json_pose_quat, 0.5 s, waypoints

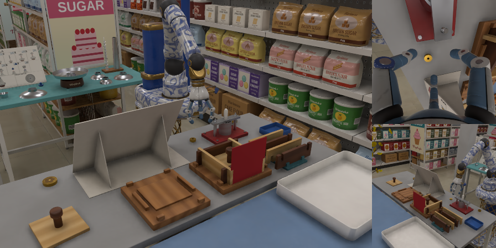R 481 -126 107, 19 -3 -98, 79 -59 17, 75, tips 0 -46 146, 39 22 147, -39 22 147. Base. Camera 1604 -944 700, -76 50 -41, 55 83 -1
{"arm": {"position": [0.481, -0.126, 0.107], "rotation": [0.054, 0.888, 0.450, 0.078], "gripper": 0.075, "thumb": [0.000, -0.046, 0.146], "index": [0.039, 0.022, 0.147], "middle": [-0.039, 0.022, 0.147]}, "base": [0.000, 0.000, 0.000]}

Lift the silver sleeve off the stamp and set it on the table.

{"arm": {"position": [0.495, -0.047, 0.170], "rotation": [0.011, 0.981, -0.016, 0.192], "gripper": 0.082, "thumb": [0.000, -0.049, 0.147], "index": [0.042, 0.024, 0.147], "middle": [-0.042, 0.025, 0.147]}}
